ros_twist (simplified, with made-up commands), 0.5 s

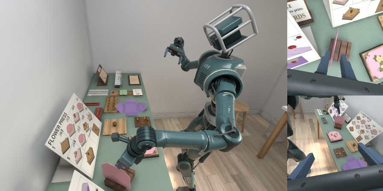R 337 -141 432, 11 87 -47, 92 9 39, 110. L 454 629 203, 46 -8 -89, -19 -98 -1, 26. Base. Camera 300 993 754, 18 -84 -51, -97 -24 5

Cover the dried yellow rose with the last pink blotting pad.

right_twist: {linear: {x: 0.000, y: 0.000, z: 0.000}, angular: {x: 0.00, y: 0.00, z: 0.00}}
right_gripper: {position: 0.110}
left_twist: {linear: {x: 0.038, y: -0.001, z: -0.082}, angular: {x: -0.02, y: -0.01, z: 0.02}}
left_gripper: {position: 0.026}
cmd_vel: {linear: {x: 0.000, y: 0.000}, angular: {z: 0.000}}
